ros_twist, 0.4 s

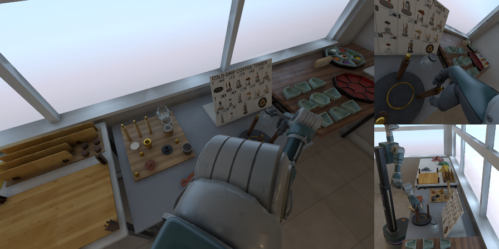R -84 -678 161, 0 1 -100, 7 -100 -1, 30, tips 15 24 124, 24 68 125, 6 69 125, -10 41 66, -22 39 59. Base. Head -61 53. Camera 84 -71 804, 29 -53 -80, -88 -48 0

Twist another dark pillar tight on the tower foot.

twist: {linear: {x: -0.005, y: 0.006, z: 0.000}, angular: {x: 0.00, y: 0.00, z: 0.20}}
gripper: {position: 0.029}
thumb: {thumb_x: 0.000, thumb_y: 0.000, thumb_z: 0.000}
index: {index_x: 0.000, index_y: 0.000, index_z: 0.000}
middle: {middle_x: 0.000, middle_y: 0.000, middle_z: 0.000}
ring: {ring_x: 0.000, ring_y: 0.000, ring_z: 0.000}
little: {little_x: 0.000, little_y: 0.000, little_z: 0.000}
cmd_vel: {linear: {x: 0.000, y: -0.001}, angular: {z: 0.002}}
head: {pan: 0.00, tilt: 0.00}
